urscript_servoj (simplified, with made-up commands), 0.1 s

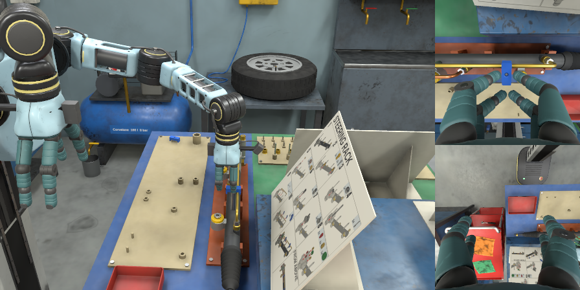R joints 30 120 -5 123 -52 97 116, 308 -363 411, 0 0 -100, 0 100 0, 112, tips 19 -66 131, 19 66 131, -19 66 131, -19 -66 131. L joints 80 5 -88 54 -98 85 -41, 562 17 147, 0 0 -100, 0 -100 0, 18, tips 19 16 130, 19 -18 131, -19 -9 129, -19 9 128. Torso joints 865. Base. Camera 594 -893 757, -5 88 -47, 100 6 0
right: servoj([0.5204, 2.0999, -0.0791, 2.1519, -0.9133, 1.6947, 2.0312])
right: rq_move(0)
right: set_thumb([0.019, -0.066, 0.131])
right: set_index([0.019, 0.066, 0.131])
right: set_middle([-0.019, 0.066, 0.131])
right: set_ring([-0.019, -0.066, 0.131])
left: servoj([1.4000, 0.0829, -1.5414, 0.9436, -1.7183, 1.4796, -0.7077])
left: rq_move(214)
left: set_thumb([0.019, 0.016, 0.130])
left: set_index([0.019, -0.018, 0.131])
left: set_middle([-0.019, -0.009, 0.129])
left: set_ring([-0.019, 0.009, 0.128])
set_torso([0.865])
set_base([0.000, 0.000, 0.0000])

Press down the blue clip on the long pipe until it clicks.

right: servoj([0.5194, 2.1002, -0.0782, 2.1519, -0.9131, 1.6945, 2.0315])
left: servoj([1.4179, 0.0938, -1.5333, 0.9647, -1.7097, 1.4998, -0.6997])
left: rq_move(207)
left: set_thumb([0.019, 0.018, 0.130])
left: set_index([0.019, -0.019, 0.131])
left: set_middle([-0.019, -0.016, 0.130])
left: set_ring([-0.019, 0.015, 0.129])
